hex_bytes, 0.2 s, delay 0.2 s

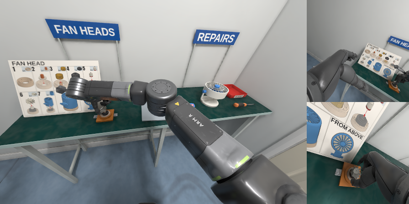R -264 419 425, 0 100 -1, 10 1 100, 35, tips 15 13 124, 15 81 125, 6 43 74, -10 40 66, -22 39 60. L -523 197 12, 34 50 79, 84 22 -50, 96, tips 15 12 123, 21 -106 124, 4 -106 125, -13 -107 122, -28 -104 102. Base. Head -25 32. Camera 481, 4 64 77, 100 -7 0

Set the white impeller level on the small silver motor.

802806801800800800AC38018308007FF7D6800800800800800800800800800800800800800800800800000800800800800800800800800800800800800800800800800800800800800
